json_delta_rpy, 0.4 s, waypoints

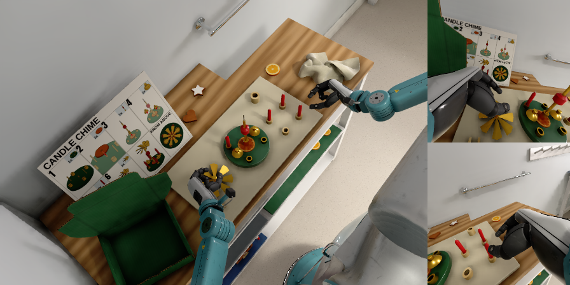R 477 -286 963, 54 57 -62, 72 -69 -1, 14, tips 15 26 124, 15 67 125, 6 43 74. L 523 119 983, 30 -75 -59, -93 -36 0, 15, tips 15 -25 124, 15 -68 125, 7 -44 74. Base. Camera 117 328 2027, 40 -24 -88, -69 -72 -12

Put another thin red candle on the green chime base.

{"right": {"position": {"x": 19.3, "y": 19.9, "z": -29.5}, "rotation": {"roll": -0.4, "pitch": -0.4, "yaw": -0.5}, "thumb": {"thumb_x": 0.0, "thumb_y": 2.0, "thumb_z": 0.0}, "index": {"index_x": 0.0, "index_y": -2.0, "index_z": 0.0}, "middle": {"middle_x": 0.0, "middle_y": -0.1, "middle_z": -0.2}}, "left": {"position": {"x": 0.1, "y": -0.2, "z": 0.0}, "thumb": {"thumb_x": 0.2, "thumb_y": -0.3, "thumb_z": -0.1}, "index": {"index_x": -0.5, "index_y": 0.3, "index_z": 0.0}, "middle": {"middle_x": 0.0, "middle_y": -0.2, "middle_z": 0.1}}}
